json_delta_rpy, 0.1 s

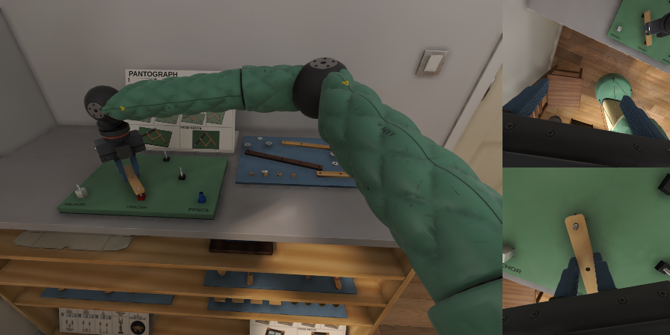R 738 282 58, 0 0 -100, 52 -86 0, 23. L 548 543 485, 0 0 -100, 0 -100 0, 110. Base. Head -6 34. Camera 149 -3 465, 82 -10 -57, -11 -99 1

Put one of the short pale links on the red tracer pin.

{"right": {"position": {"x": -0.1, "y": 0.1, "z": -2.6}, "grip": 0.00}}
